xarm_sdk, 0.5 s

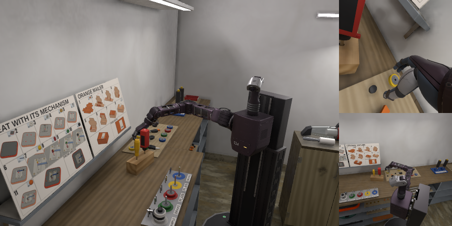R 440 -547 97, 0 0 -100, 92 -40 0, 60, tips 12 3 105, 20 75 105, 5 76 106, -9 34 56, -18 33 50. Base. Camera 1317 778 817, -61 -73 -32, -77 63 4
arm.set_servo_cartesian([439.7, -547.1, 97.5, 180.0, -0.2, 66.2])
arm.set_gripper_position(636)
arm.move_thumb(12.1, 2.8, 104.6)
arm.move_index(19.9, 75.4, 105.5)
arm.move_middle(5.2, 76.0, 105.6)
arm.move_ring(-8.6, 33.5, 55.7)
arm.move_little(-17.7, 33.0, 49.9)
base.move(0.0, 0.0, 0.0)

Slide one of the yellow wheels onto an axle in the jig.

arm.set_servo_cartesian([466.7, -605.9, 69.4, 179.6, 0.1, 66.2])
arm.set_gripper_position(633)
arm.move_thumb(12.1, 2.7, 104.6)
arm.move_index(19.9, 75.5, 105.5)
arm.move_middle(5.2, 76.1, 105.6)
arm.move_ring(-8.7, 33.4, 55.7)
arm.move_little(-17.4, 33.1, 49.9)
